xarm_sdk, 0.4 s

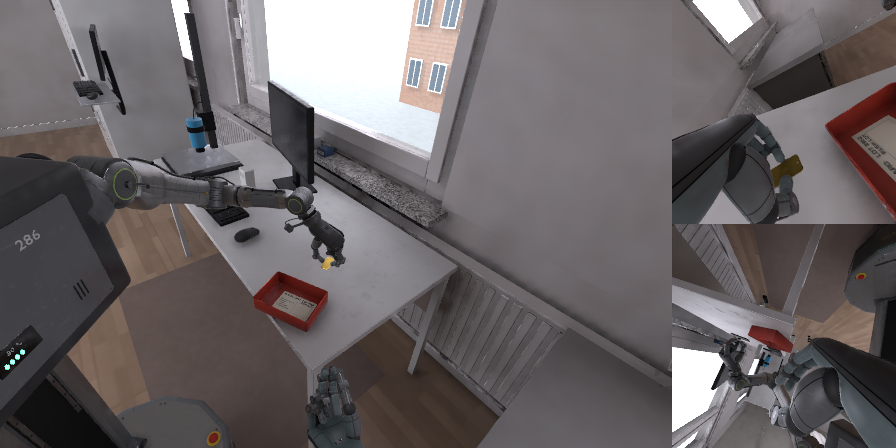R 603 88 156, -27 75 60, -48 43 -76, 30, tips 18 32 148, 28 80 149, 8 80 149, -11 48 78, -25 46 71. L 535 530 72, 1 1 -100, -96 30 0, 12, tips 20 -34 129, 21 -74 130, 8 -54 74, -12 -51 67, -26 -50 61. Camera 620 -275 812, -7 82 -57, 99 11 4
right.set_servo_cartesian([603.2, 87.9, 156.0, -51.7, 14.4, 30.8])
right.set_gripper_position(226)
right.move_thumb(17.8, 31.7, 148.3)
right.move_index(28.2, 79.8, 149.5)
right.move_middle(7.7, 79.9, 149.0)
right.move_ring(-11.5, 48.2, 78.4)
right.move_little(-25.5, 46.1, 70.8)
left.set_servo_cartesian([534.7, 530.3, 72.4, -179.8, 0.9, -107.2])
left.set_gripper_position(90)
left.move_thumb(20.3, -34.1, 128.6)
left.move_index(20.9, -74.4, 129.9)
left.move_middle(7.5, -53.6, 74.5)
left.move_ring(-11.8, -50.7, 66.9)
left.move_little(-26.1, -49.9, 60.7)

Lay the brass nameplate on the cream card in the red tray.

right.set_servo_cartesian([603.2, 87.7, 156.1, -51.7, 14.3, 30.8])
right.set_gripper_position(225)
right.move_thumb(18.0, 32.2, 147.8)
right.move_index(28.1, 79.9, 149.5)
right.move_middle(7.8, 79.9, 148.9)
right.move_ring(-11.5, 48.9, 77.6)
right.move_little(-24.9, 46.4, 70.4)
left.set_servo_cartesian([495.1, 469.7, 69.5, -180.1, 0.1, -125.2])
left.set_gripper_position(0)
left.move_thumb(20.5, -41.2, 125.5)
left.move_index(22.0, -66.9, 126.7)
left.move_middle(7.6, -52.8, 75.2)
left.move_ring(-11.9, -50.9, 66.6)
left.move_little(-25.3, -49.0, 60.5)
